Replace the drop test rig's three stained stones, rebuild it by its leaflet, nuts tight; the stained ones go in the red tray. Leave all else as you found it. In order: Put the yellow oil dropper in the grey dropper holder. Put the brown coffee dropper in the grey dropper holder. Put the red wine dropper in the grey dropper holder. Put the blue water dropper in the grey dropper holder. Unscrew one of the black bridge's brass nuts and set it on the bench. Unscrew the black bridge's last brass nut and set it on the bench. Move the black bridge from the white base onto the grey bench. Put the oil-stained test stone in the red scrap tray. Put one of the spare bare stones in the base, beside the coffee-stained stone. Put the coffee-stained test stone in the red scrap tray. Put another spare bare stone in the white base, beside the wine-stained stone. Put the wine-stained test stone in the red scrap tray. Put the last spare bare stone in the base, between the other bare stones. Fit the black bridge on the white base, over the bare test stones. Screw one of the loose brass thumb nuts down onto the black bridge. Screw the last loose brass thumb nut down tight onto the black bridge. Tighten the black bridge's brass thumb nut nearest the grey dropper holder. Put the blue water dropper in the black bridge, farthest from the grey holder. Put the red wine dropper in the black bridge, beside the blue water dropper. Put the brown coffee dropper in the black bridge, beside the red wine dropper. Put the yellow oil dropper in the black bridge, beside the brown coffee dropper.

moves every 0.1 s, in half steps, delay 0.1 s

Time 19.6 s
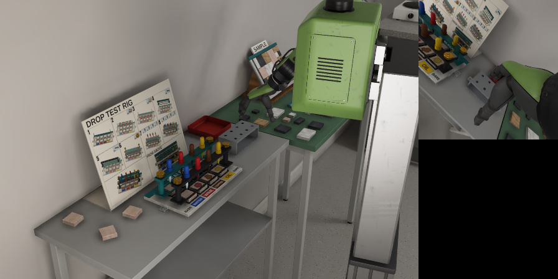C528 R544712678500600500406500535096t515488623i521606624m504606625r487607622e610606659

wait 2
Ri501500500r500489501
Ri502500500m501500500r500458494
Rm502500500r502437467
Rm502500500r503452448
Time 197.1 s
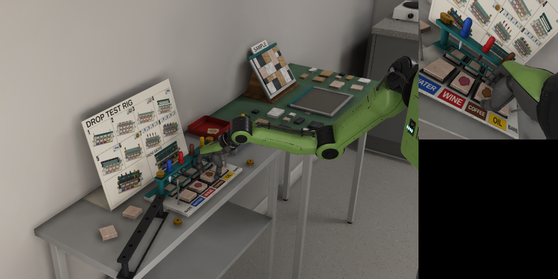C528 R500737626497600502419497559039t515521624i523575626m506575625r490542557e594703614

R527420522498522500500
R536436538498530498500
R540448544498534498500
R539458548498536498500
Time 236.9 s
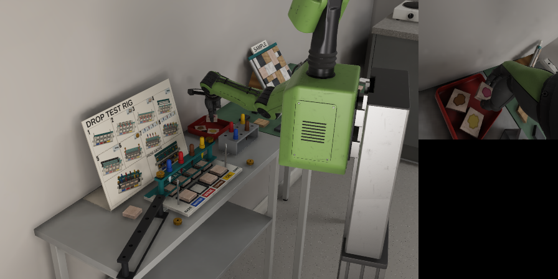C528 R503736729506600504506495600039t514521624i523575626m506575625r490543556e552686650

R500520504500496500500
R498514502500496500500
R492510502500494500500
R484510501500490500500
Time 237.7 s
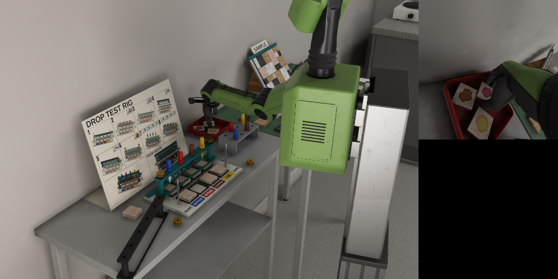C528 R500743731506600505494495600039t514521624i523575626m506575625r490543556e548685649

hold
hold
Rt501508499i500495499m500496499
Rt499500500i500499500m500499500
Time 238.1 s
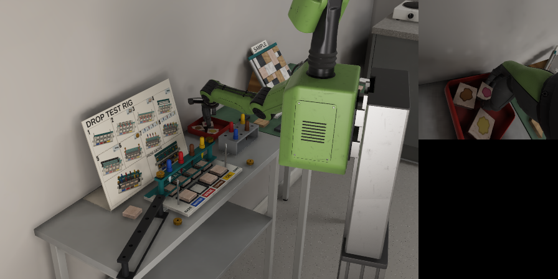C528 R499744731505600505493495600039t514521624i523575626m506575625r490543556e548685649

Rt500499500i500502500m500502500
Rt500498500i500503500m500503500
hold
hold
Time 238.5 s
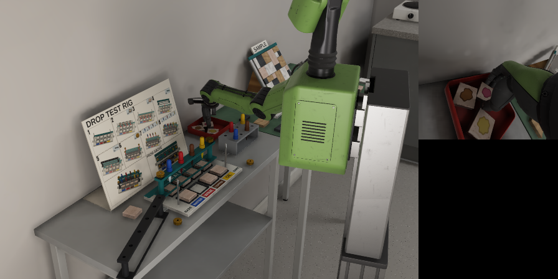C528 R499744731505600505493495600044t514519624i524577626m506577625r490543556e548685649

Rt501499500m500499500r500499503
Rt501499500i500499500r500499505
Rr500499505
Rr500499505
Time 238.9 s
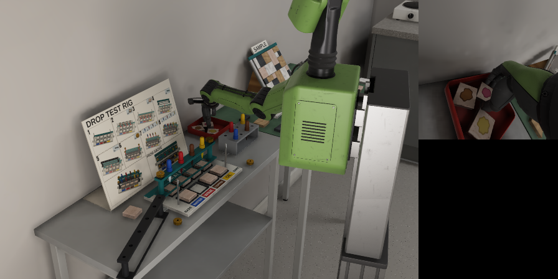C528 R499743731505600505493495600045t514518624i524577626m506577625r490542560e548685649

hold
R500486500500502500500t500494500i500505500m500505500r500499503
R500458500502508500500
R498432494502514502500r500500502
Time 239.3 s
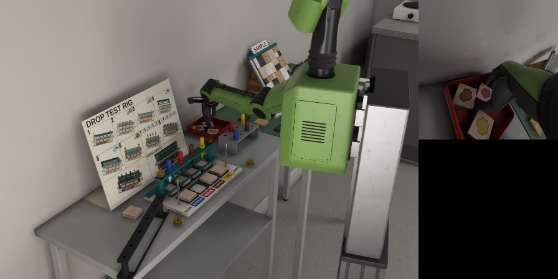C528 R499742731506600505494495600050t515515624i524580626m506580625r490541564e548685649

R497420482500520502500r500500501
R494416470498522504500
R488418459496522504500
R487420451496520504500
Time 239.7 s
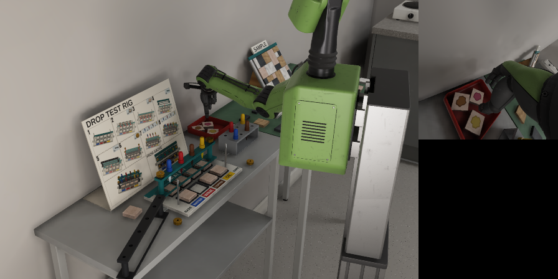C528 R498726726504600505507495600055t515512624i524582626m506582625r490540566e551684650

R487420449496518504500
R489426453496516504500
R490436461494512504500
R494456474
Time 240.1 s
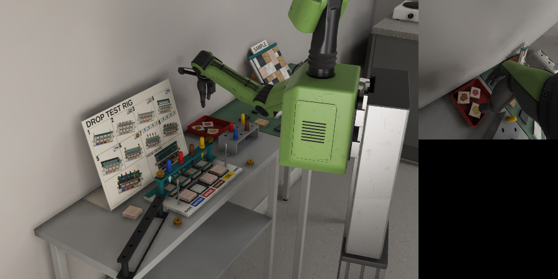C528 R496710717500600502519498598055t515512624i524582626m506582625r490540566e550683651

R495478486498502500500
R498494496
hold
hold
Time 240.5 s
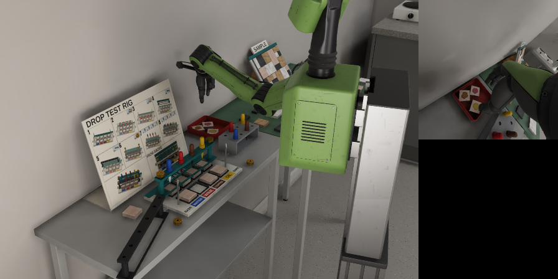C528 R495706714500600500521500598055t515512624i524582626m506582625r490540566e549682651

B497500500
B489500502
B476500505
B463500507
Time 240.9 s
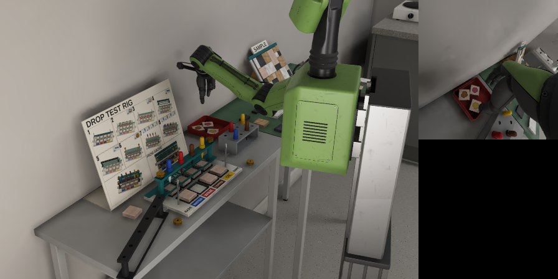C528 R496706713500600500520500598055t515512624i524582626m506582625r490540566e550682650

B452500508
B443500511
B437499513
B432499514
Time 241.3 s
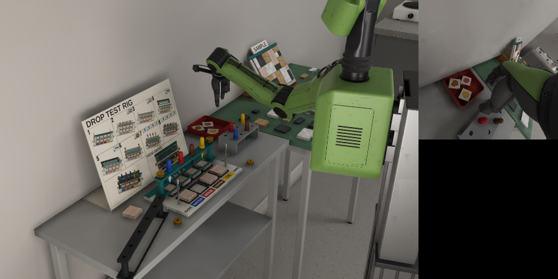C528 R512706705500600500518500598055t515512624i524582626m506582625r490540566e565682644

B431499514
B432499513
B437499513
B444500511
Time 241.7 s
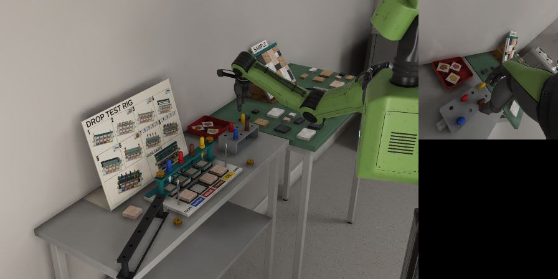C528 R532706693500600500514500599055t515512624i524582626m506582625r490540566e587682635

B453500509
B463500508
B476500506
B489500503
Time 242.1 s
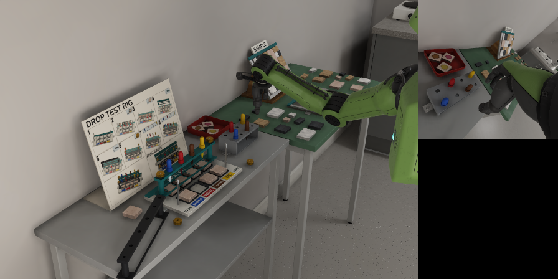C528 R545706687500600500511500599055t515512624i524582626m506582625r490540566e603682629

B500500508
R494504502 B507500521
R494502500 B513500538
R496500496500500500500 B517501553
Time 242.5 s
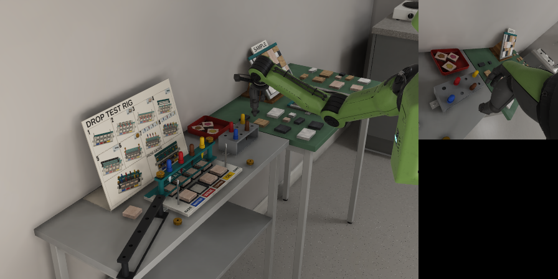C528 R539706683500600500508500600055t515512624i524582626m506582625r490540566e602682628

R496500496 B521501564
B523501572
R498500498 B525502575
B524502576
